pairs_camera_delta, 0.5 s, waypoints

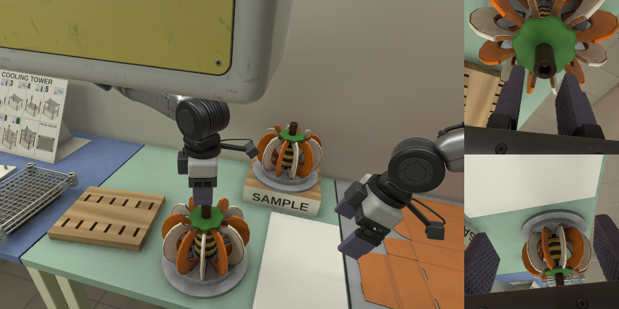R 224 143 526, -38 74 55, -26 49 -83, 94. L -62 80 574, -6 86 51, 9 52 -85, 33. Base. Camera 577, 6 -85 -52

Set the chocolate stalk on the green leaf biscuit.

R: position x=+0 y=+0 z=+0 | L: position x=-106 y=-41 z=+9 rotation rx=+0.2 ry=-0.1 rz=+0.3 grip=+38 | base forward=+0 left=+0 turn_left=+0.0
